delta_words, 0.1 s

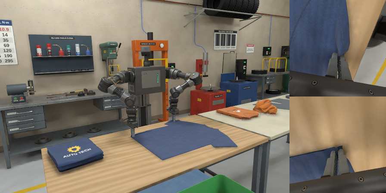R -116 606 1528, 1 100 -1, -49 1 87, 5. L 263 607 1881, 0 100 0, -49 0 87, 4. Base. Camera 621, -1 19 98, 100 3 0

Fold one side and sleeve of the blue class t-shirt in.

R right 2 up 3 near 4 tipaway 0 open 1 L right 6 up 11 near 8 tipaway 0 open 2
